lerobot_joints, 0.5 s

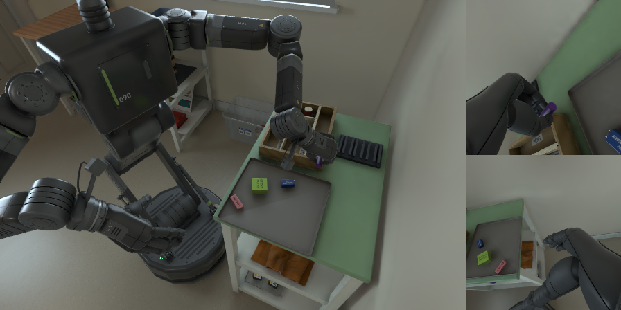R joints 33 64 -26 125 -99 65 -114, 397 -182 1031, -18 69 -70, 97 -1 -26, 96, tips 15 -12 123, 21 106 124, 4 106 125, -13 107 122, -28 104 102. L joints 88 39 -106 92 46 -88 80, 536 289 910, -16 35 -92, -90 -43 -1, 3, tips 15 -35 124, 16 -60 125, 7 -45 62, -10 -42 55, -22 -42 51. Torso joints 330. Base. Camera 739 -277 1565, -48 46 -74, 73 68 -5
{"right_j1.pos": 32.9, "right_j2.pos": 64.5, "right_j3.pos": -26.2, "right_j4.pos": 124.8, "right_j5.pos": -99.3, "right_j6.pos": 64.6, "right_j7.pos": -114.3, "right_grip.pos": 100, "right_thumb_x.pos": 15.0, "right_thumb_y.pos": -12.1, "right_thumb_z.pos": 123.1, "right_index_x.pos": 21.1, "right_index_y.pos": 105.7, "right_index_z.pos": 124.2, "right_middle_x.pos": 4.0, "right_middle_y.pos": 106.3, "right_middle_z.pos": 125.3, "right_ring_x.pos": -12.5, "right_ring_y.pos": 106.7, "right_ring_z.pos": 121.6, "right_little_x.pos": -28.1, "right_little_y.pos": 104.4, "right_little_z.pos": 102.2, "left_j1.pos": 87.7, "left_j2.pos": 38.5, "left_j3.pos": -106.0, "left_j4.pos": 92.2, "left_j5.pos": 45.8, "left_j6.pos": -87.9, "left_j7.pos": 79.6, "left_grip.pos": 3, "left_thumb_x.pos": 15.1, "left_thumb_y.pos": -34.8, "left_thumb_z.pos": 124.2, "left_index_x.pos": 15.6, "left_index_y.pos": -60.1, "left_index_z.pos": 124.7, "left_middle_x.pos": 6.9, "left_middle_y.pos": -45.1, "left_middle_z.pos": 62.2, "left_ring_x.pos": -10.4, "left_ring_y.pos": -42.5, "left_ring_z.pos": 55.5, "left_little_x.pos": -22.0, "left_little_y.pos": -41.9, "left_little_z.pos": 50.6, "t1.pos": 330.2, "forward.pos": 0.0, "left.pos": 0.0, "turn_left.pos": 0.0}

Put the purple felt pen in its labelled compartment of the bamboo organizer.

{"right_j1.pos": 33.2, "right_j2.pos": 64.4, "right_j3.pos": -26.2, "right_j4.pos": 124.9, "right_j5.pos": -99.1, "right_j6.pos": 65.0, "right_j7.pos": -114.1, "right_grip.pos": 100, "right_thumb_x.pos": 14.9, "right_thumb_y.pos": -12.0, "right_thumb_z.pos": 123.1, "right_index_x.pos": 21.1, "right_index_y.pos": 105.6, "right_index_z.pos": 124.3, "right_middle_x.pos": 3.9, "right_middle_y.pos": 106.3, "right_middle_z.pos": 125.3, "right_ring_x.pos": -12.6, "right_ring_y.pos": 106.7, "right_ring_z.pos": 121.6, "right_little_x.pos": -28.2, "right_little_y.pos": 104.3, "right_little_z.pos": 102.2, "left_j1.pos": 90.0, "left_j2.pos": 62.9, "left_j3.pos": -107.3, "left_j4.pos": 106.7, "left_j5.pos": 42.2, "left_j6.pos": -76.1, "left_j7.pos": 72.7, "left_grip.pos": 1, "left_thumb_x.pos": 16.1, "left_thumb_y.pos": -48.6, "left_thumb_z.pos": 119.9, "left_index_x.pos": 17.8, "left_index_y.pos": -47.2, "left_index_z.pos": 120.1, "left_middle_x.pos": 6.8, "left_middle_y.pos": -45.2, "left_middle_z.pos": 62.1, "left_ring_x.pos": -10.6, "left_ring_y.pos": -42.8, "left_ring_z.pos": 55.2, "left_little_x.pos": -21.6, "left_little_y.pos": -41.8, "left_little_z.pos": 50.6, "t1.pos": 327.5, "forward.pos": -0.1, "left.pos": 0.0, "turn_left.pos": 0.0}
